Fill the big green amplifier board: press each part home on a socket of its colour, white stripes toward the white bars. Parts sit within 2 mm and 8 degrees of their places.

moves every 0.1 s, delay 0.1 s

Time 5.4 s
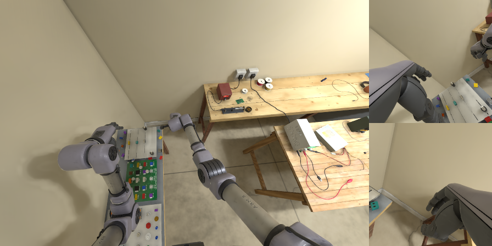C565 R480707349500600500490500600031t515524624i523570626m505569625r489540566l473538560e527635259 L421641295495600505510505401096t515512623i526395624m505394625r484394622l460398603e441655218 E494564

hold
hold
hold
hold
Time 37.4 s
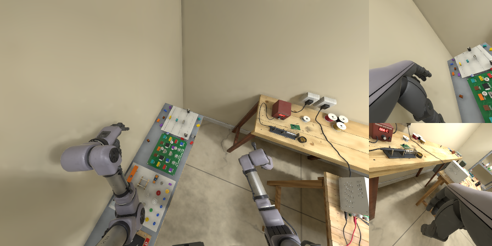C563 R620709283499600501600501491031t515524625i523570626m505570625r489540566l473538560e588648203 L426640298494600506496505400096t515512623i526395624m505394625r484394622l460397603e446652222 E494564

R505498462500508500500
R506500459500508501500
R506501457499509501500
R505502461499509500500 L499499501l499498498
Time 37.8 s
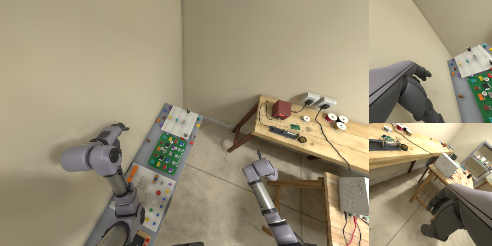C563 R622708265498600501597502477031t515524625i523570626m505570625r489540566l473538560e596641188 L426640298494600506496505400096t515512623i526395624m505394625r484394622l460396602e446652222 E494564

R504504468500508500500 Ll500498499
R502507479500506500500 Ll499497498
R502511489500504500500 Ll499496497
R500510495 Ll500499499
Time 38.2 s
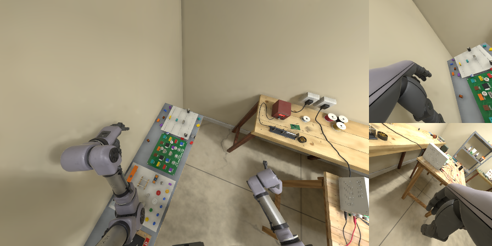C563 R624710253499600501595501467031t515524625i523570626m505570625r489540566l473538560e598637182 L426640298494600506496505400096t515512623i526395624m505394625r484394622l460396602e445652222 E494564

Ll500499499
hold
hold
hold
B500500502
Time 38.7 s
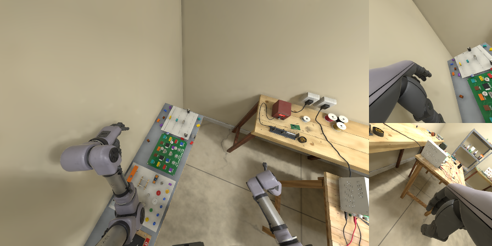C564 R627716250499600501594502466031t515524625i523570626m505570625r489540566l473538560e601641180 L429643296493600506496505400096t515512623i526395624m505394625r484394622l460399604e448656220 E494564

B500500506
Ll499496497 B499499508
hold
Ll499495497
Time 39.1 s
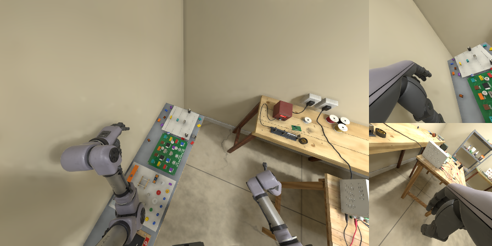C563 R624712252499600501594502466031t515524625i523570626m505570625r489540566l473538560e598637182 L426640298494600506495506400096t515512623i526395624m505394625r484394622l461400604e446652222 E494564

Ll499495497
hold
Ll499494497
hold
hold
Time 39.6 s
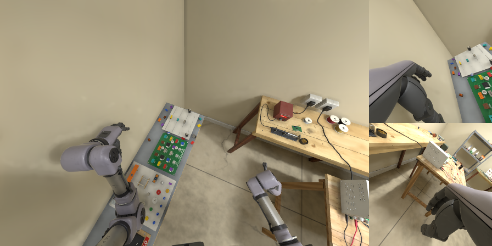C563 R624712251499600501594502466031t515524625i523570626m505570625r489540566l473538560e597637181 L427640298493600506495506400096t515512623i526395624m505394625r484394622l460399604e446652222 E494564

L499500500500500500500l499496498
Ll499495497
L499499501l499496498
Ll499496497
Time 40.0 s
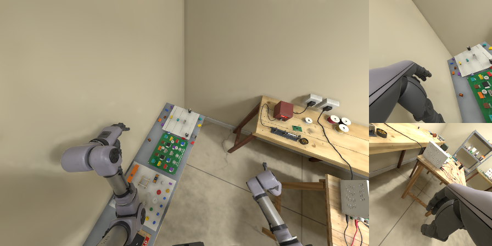C563 R624712251499600501594502466031t515524625i523570626m505570625r489540566l473538560e598637181 L427640298493600506494506400096t515512623i526395624m505394625r484394622l460397603e446652222 E494564

hold
hold
Ll498493495
Ll499497498
hold
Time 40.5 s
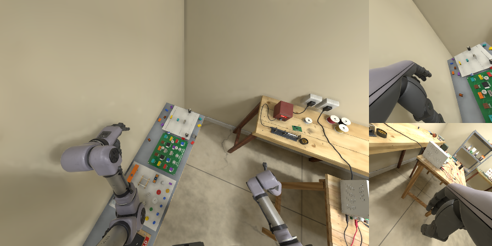C563 R624712251499600501594502466031t515524625i523570626m505570625r489540566l473538560e598637181 L427640298493600506494505400096t515512623i526395624m505394625r484394622l460397602e446652222 E494564

hold
L500500500500500500500l500499499
Ll500499500
Ll500501501
Ll501502502
Ll501503502
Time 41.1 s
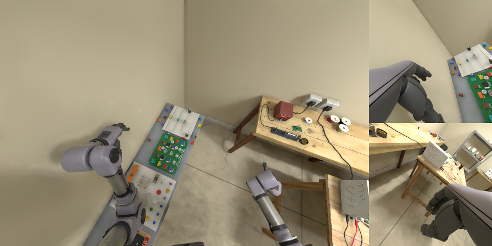C563 R624712251499600501594502466031t515524625i523570626m505570625r489540566l473538560e598637181 L427640298493600506494506400096t515512623i526395624m505394625r484394622l460397602e446652222 E494564

R500498501500499500500 Ll500499500
R501493504500498500500 Ll500499500
R502491510500497500500
R503493519500495500500
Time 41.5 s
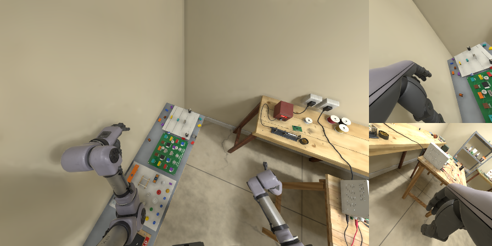C563 R624710253499600501595502469031t515524625i523570626m505570625r489540566l473538560e599637182 L427640298493600506494505400096t515512623i526395624m505394625r484394622l460398603e446652222 E494564

R504496528500493500500
R506499536500492500500
R507501540500492500500
R507502541501492500500
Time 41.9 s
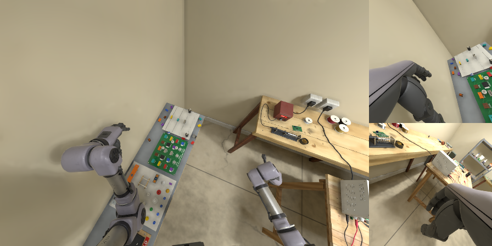C563 R626709266498600501598502478031t515524625i523570626m505570625r489540566l473538560e599640189 L427640298493600506494505400096t515512623i526395624m505394625r484394622l460398603e446652222 E494564

R506505536501492500500
R505509528500493500500
R503514518500495500500
R501518509501497500500
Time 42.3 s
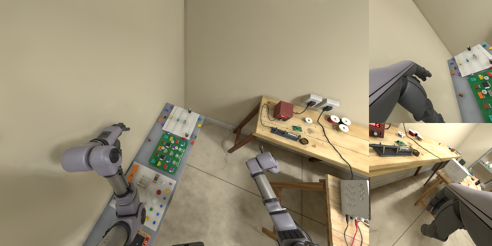C563 R629713281498600501599502490031t515524625i523570626m505570625r489540566l473538560e595645203 L427640298493600506494506400096t515512623i526395624m505394625r484394622l460398603e446652222 E494564

R500516503
hold
hold
R500500499
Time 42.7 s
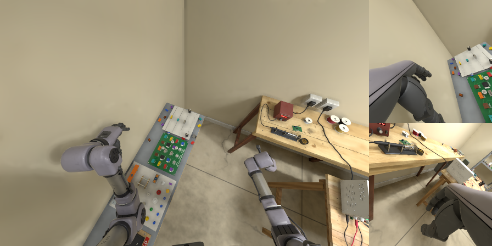C563 R629717282498600502600502491031t515524625i523570626m505570625r489540566l473538560e593646205 L427640298493600506494505400096t515512623i526395624m505394625r484394622l460398603e446652222 E494564

hold
B498499503
B491495513
B480488528
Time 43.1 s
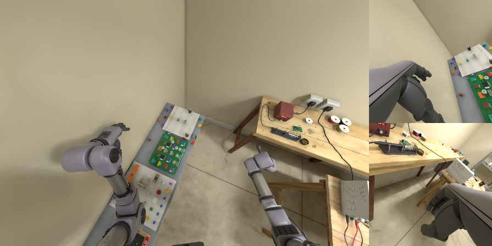C563 R629717283498600502600502492031t515524625i523570626m505570625r489540566l473538560e594646205 L426640296493600506496506400096t515512623i526395624m505394625r484394622l460398603e447652220 E494564

B470482542
B463477553
B457473562
R501500500500499500500 L500500500 B453469569
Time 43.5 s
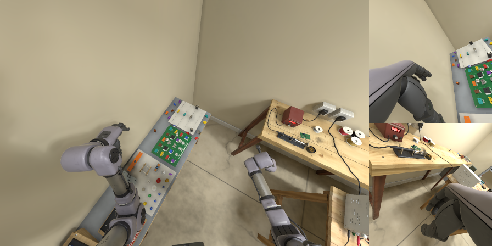C564 R628716282498600502600502495031t515524625i523570626m505570625r489540566l473538560e595645203 L425638288493600506499506400096t515512623i526395624m505394625r484394622l460398603e448651213 E494564

R501500499 B451467572
R501500499500500500500 B452468571
R500499501 B455471566
B459474560
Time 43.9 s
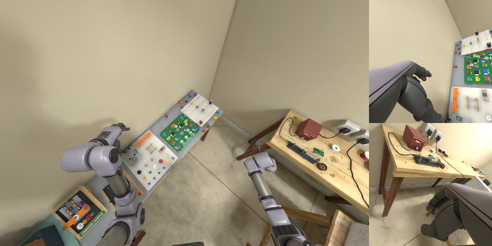C565 R628718280498600501600502497031t515524625i523570626m505570625r489540566l473538560e597647201 L425640284493600506500506400096t515512623i526395624m505394625r484394622l460398603e449653209 E494564

B465478551
B472482541
B481488527
B491494514
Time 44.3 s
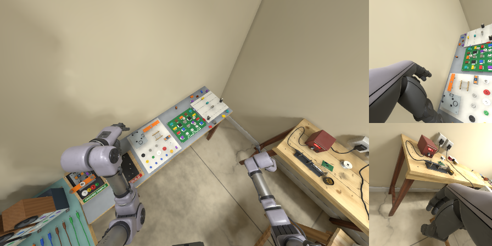C564 R626716280498600501600502493031t515524625i523570626m505570625r489540566l473538560e591645202 L423639292493600506496506400096t515512623i526395624m505394625r484394622l460398603e443651217 E494564

B500501508
B508507515
B514512529
B519517544
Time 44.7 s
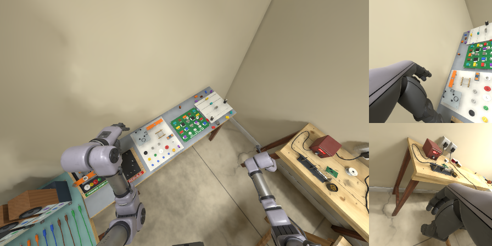C564 R627717281498600501600502492031t515524625i523570626m505570625r489540566l473538560e592646202 L425640295493600506495505400096t515512623i526395624m505394625r484394622l460398603e446652219 E494564

B523521554
B528525564
B530527569
B530528571
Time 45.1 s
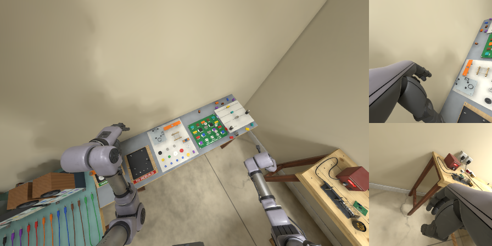C565 R620713289498600501600502498031t515524625i523570626m505570625r489540566l473538560e589642209 L417635292493600506501506400096t515512623i526395624m505394625r484394622l460398603e441648217 E494564

B530528571
B528526566
B526524560
B523521554
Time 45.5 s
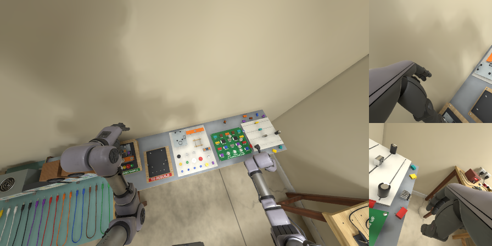C564 R628717289498600501600502494031t515524625i523570626m505570625r489540566l473538560e595646207 L425640299493600506497506400096t515512623i526395624m505394625r484394622l460398603e448652224 E494564

B518516542
B512510528
B506505514
hold
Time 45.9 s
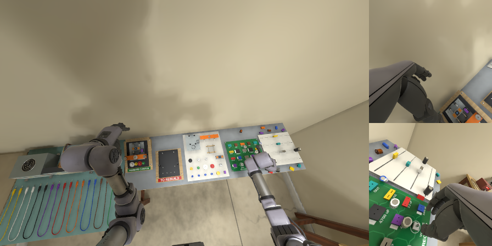C564 R627719275498600501600502492031t515524625i523570626m505570625r489540566l473538560e592648197 L425641289493600506495506400096t515512623i526395624m505394625r484394622l460398603e445654213 E494564

hold
hold
hold
hold
R500496503500499500500
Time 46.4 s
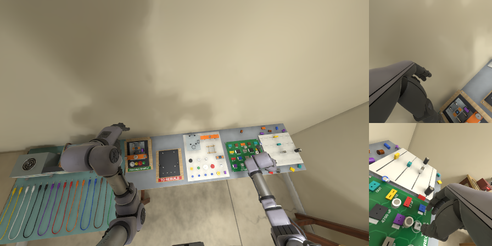C565 R633719275498600501600502492031t515524625i523570626m505570625r489540566l473538560e597648197 L430641290493600506495505400096t515512623i526395624m505394625r484394622l460398603e450654214 E494564

R500492507500497500500
R500492516500495500500
R500496523500494499500
R500499530500493499500
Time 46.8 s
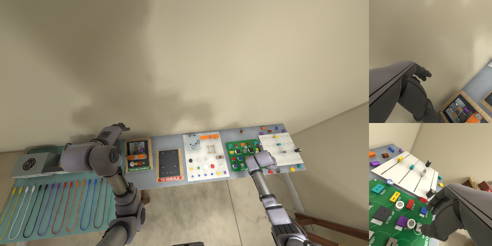C565 R633716278498600501600502496031t515524625i523570626m505570625r489540566l473538560e598648199 L431641290493600506495505400096t515512623i526395624m505394625r484394622l460398603e450654214 E494564

R500501532499493500500
R500503529499493500500
R500506523500494499500
R500509513500496499500
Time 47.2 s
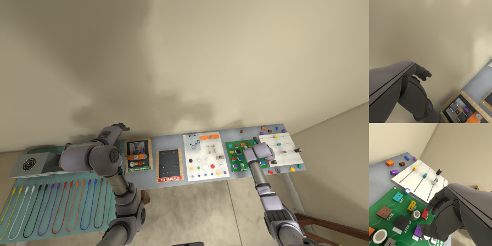C565 R633717293499600500600501508031t515524625i523570626m505570625r489540566l473538560e593650213 L431641290493600506495506400096t515512623i526395624m505394625r484394622l460398603e450654214 E494564

R500510505500498500500
R500507501
hold
hold
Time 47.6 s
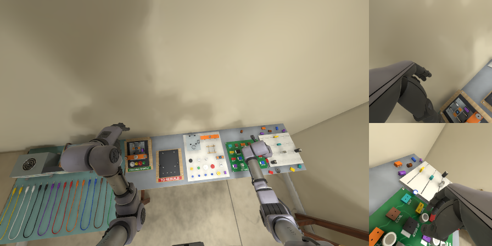C565 R633720295499600500599501511031t515524625i523570626m505570625r489540566l473538560e592650215 L431641290493600506495505400096t515512623i526395624m505394625r484394622l460398603e450654214 E494564

R500500500
R501500500
R504500500501499500500
R508502500
R507507500
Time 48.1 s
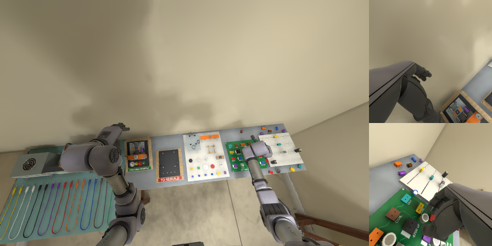C565 R634720295499600500599501511031t515524625i523570626m505570625r489540566l473538560e593650214 L430641290493600506495505400096t515512623i526395624m505394625r484394622l460398603e450654214 E494564

R503512501
R500513500
R499511500
R500507500
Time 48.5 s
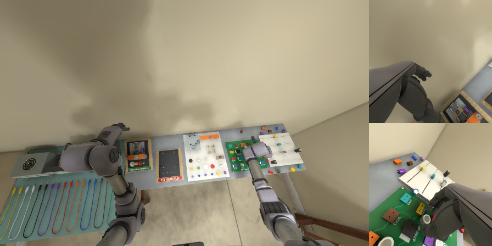C565 R636725295499600500599501512031t515524625i523570626m505570625r489540566l473538560e592650216 L430641290493600506495505400096t515512623i526395624m505394625r484394622l460398603e450654214 E494564

hold
hold
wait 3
R501500500
hold
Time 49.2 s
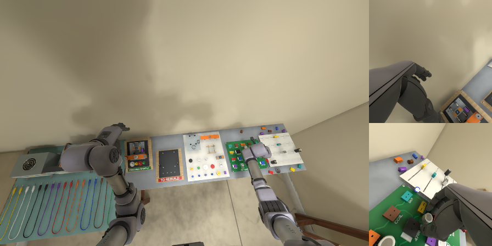C565 R636726295499600501599501512031t515524625i523570626m505570625r489540566l473538560e591650217 L431641290493600506495505400096t515512623i526395624m505394625r484394622l460398603e450654214 E494564

hold
hold
Rt500504500i500496500m500497500
Rt500506500i499494500m500495500
Rt500506500i499494500
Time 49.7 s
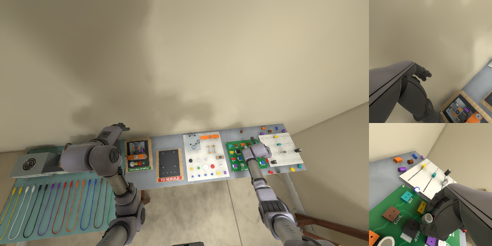C565 R636726295499600501599501512027t515526625i522568626m505568625r489540566l473538560e591650217 L431641290493600506495505400096t515512623i526395624m505394625r484394622l460398603e450654214 E494564

Rt500505500i499494500m500495500
Rt500504500i499494500m500495500
Rt499500500i500498500m500495500
Ri500499499m500495500
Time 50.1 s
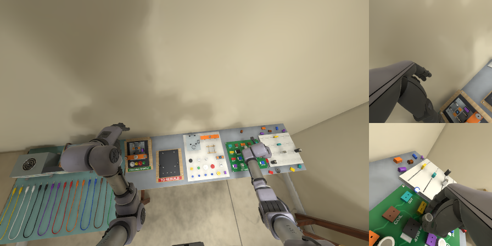C565 R636726295499600501599501512017t515530625i522562626m505561625r489540566l473538560e591650217 L431641290493600506495505400096t515512623i526395624m505394625r484394622l460398603e450654214 E494564

Rt500505499i500495499m500499500
Rt501512497i499493498m500498498r500500498l500500498
Rt502516496i499492498m500496498r500500497
R500496500m500495498r500500497l500500497
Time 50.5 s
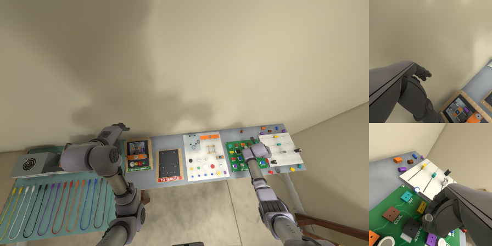C565 R636726295499600501599501512014t514531625i522561626m505560625r489540564l473538558e591650217 L431641290493600506495505400096t515512623i526395624m505394625r484394622l460398603e450654214 E494564

R500488500i499492498r500500497
R500483498i499491497r500500497l500500498
R499481495t502513496r500500497l500500498
R496484487
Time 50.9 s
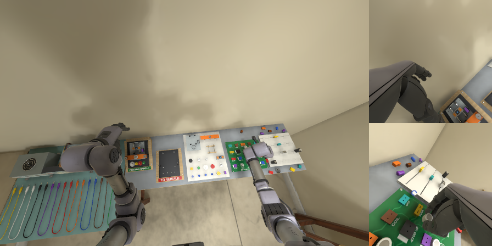C565 R636721295499600501599501512014t515532625i522561626m505560625r489540561l473538556e593649215 L431641290493600506495505400096t515512623i526395624m505394625r484394622l460398603e450654214 E494564

R494489478r500501497l500500498
R492495471500500499500t502515495m500494497l500501498
R491498469t503517495i499490497r500501498l500501498
R491502471t503517494i499489496m500493497r500501498l500501498
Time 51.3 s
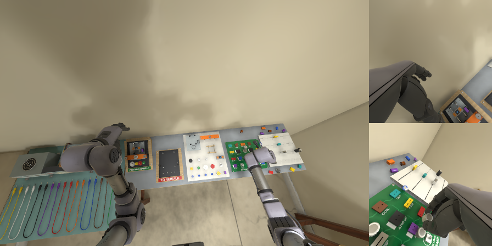C565 R633717284500600501599500512014t515532625i522561626m505560625r488541558l473538553e596649204 L431641290493600506495505400096t515512623i526395624m505394625r484394622l460398603e450654214 E494564

R494505479t503518494
R496508488t502513496i499491497m500496498r500501499l500501499
R499511495l500501499
R500510498l500501499
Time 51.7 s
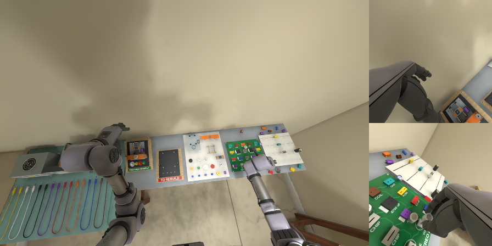C565 R630719276500600501599500512014t515532624i522561626m505560625r488542556l472539552e596648194 L430641290493600506495505400096t515512623i526395624m505394625r484394622l460398603e450654214 E494564

R500505500
hold
hold
R499501500500500497500t502516495i499490497m500495498
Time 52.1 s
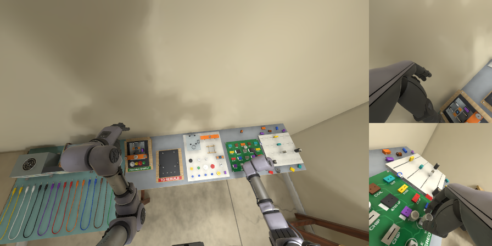C565 R631721276500600501599500512014t515532624i522561626m505560625r488543556l472540551e595648195 L431641290493600506495505400096t515512623i526395624m505394625r484394622l460398603e450654214 E494564

R498503500500500495500t502522492i499487495m500492496
R497504500t503523492i499486495m500491496
R499504501
R500504501
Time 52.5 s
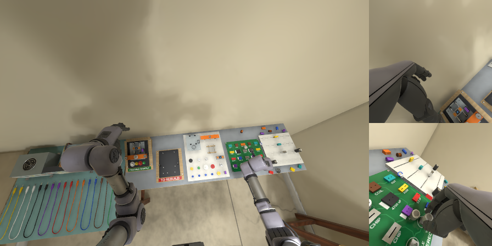C565 R630722276505600501599495512013t515532624i522560626m505560624r488543556l472540551e593649195 L431641290493600506495505400096t515512623i526395624m505394625r484394622l460398603e450654214 E494564

R500506500t504524491i499486495m500491496
R500508499t504527489i499485494m500490495
R500507500t504528488i499484494m500489495
Ri499483494
